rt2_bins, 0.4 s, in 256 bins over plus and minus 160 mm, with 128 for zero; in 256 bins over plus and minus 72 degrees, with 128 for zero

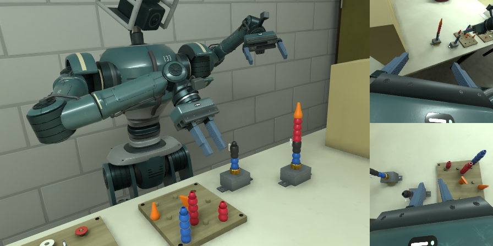R 498 -22 1130, 63 12 -77, 20 -98 0, 35. L 264 383 1292, 75 -35 -56, -47 -88 -8, 110. Base. Camera 1020 -380 1388, -84 46 -29, 50 87 -7

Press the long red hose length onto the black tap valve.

0 169 69 117 128 127 127 174 128 128 128 128 128 128 0 128 128 128
